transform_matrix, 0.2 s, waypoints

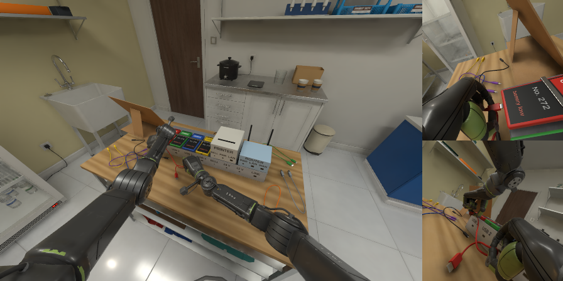R 597 181 55, 51 50 -70, 62 34 70, 0, tips 19 40 105, 20 49 106, 7 45 62, -10 43 56, -22 42 51. L 710 351 76, 33 2 -94, -10 -99 -6, 0, tips 15 -35 106, 19 -55 108, 7 -45 63, -10 -43 56, -22 -42 51. Base. Head 4 39. Camera 111 7 628, 77 5 -63, 7 -100 0
right matrix: -0.592 0.623 0.512 0.597 0.794 0.341 0.503 0.181 0.139 0.704 -0.696 0.055; gripper: 0.000; thumb: 0.019 0.040 0.105; index: 0.020 0.049 0.106; middle: 0.007 0.045 0.062; ring: -0.010 0.043 0.056; little: -0.022 0.042 0.051
left matrix: 0.938 -0.096 0.333 0.710 -0.110 -0.994 0.022 0.351 0.329 -0.057 -0.943 0.076; gripper: 0.000; thumb: 0.015 -0.035 0.106; index: 0.019 -0.055 0.108; middle: 0.007 -0.045 0.063; ring: -0.010 -0.043 0.056; little: -0.022 -0.042 0.051
base: 0.000 0.000 0.000
head: 0.067 0.680

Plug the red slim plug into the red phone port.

right matrix: -0.601 0.620 0.504 0.596 0.787 0.346 0.512 0.182 0.143 0.704 -0.696 0.055; thumb: 0.020 0.058 0.093; index: 0.023 0.033 0.093; middle: 0.007 0.045 0.063; little: -0.021 0.041 0.051
left matrix: 0.938 -0.096 0.334 0.712 -0.109 -0.994 0.022 0.351 0.330 -0.057 -0.942 0.076; thumb: 0.020 -0.056 0.093; index: 0.023 -0.036 0.093
